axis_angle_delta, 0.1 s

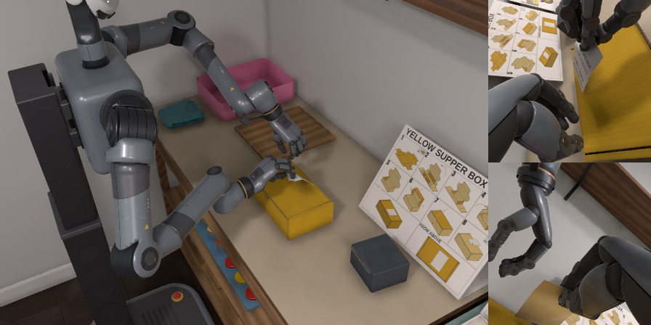R 493 -179 165, 87 1 -50, 50 1 87, 0, tips 16 38 123, 24 49 124, 6 54 123, -13 47 120. L 558 -74 145, 16 17 -97, -39 92 10, 16, tips 17 -30 123, 25 -63 125, 6 -63 124, -14 -64 121. Base. Camera -108 -1217 1123, 32 73 -61, 89 -45 -6

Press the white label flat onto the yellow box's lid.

right position: -0.7 0.0 -1.7; thumb: 0.2 1.1 -0.4; index: 0.0 -0.5 -0.2; middle: 0.0 -0.4 -0.2; ring: 0.0 0.0 0.1
left position: 0.7 0.7 0.1; rotation: 0.38 0.24 -0.90 5.0; gripper: 1.6; thumb: 0.0 0.0 0.0; index: 0.0 0.0 -0.1; middle: 0.0 0.0 0.0; ring: 0.0 0.0 0.0
base: 0.0 0.0 0.0
